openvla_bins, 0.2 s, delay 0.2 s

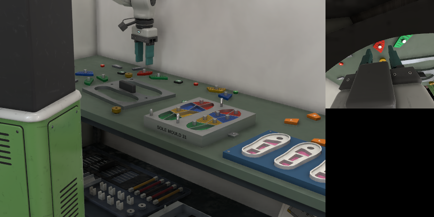R -69 -180 1948, -2 94 33, 65 26 -71, 48. Base. Camera 531, 1 -94 -33

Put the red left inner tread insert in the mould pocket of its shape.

128 138 131 128 128 128 60 128 128 128
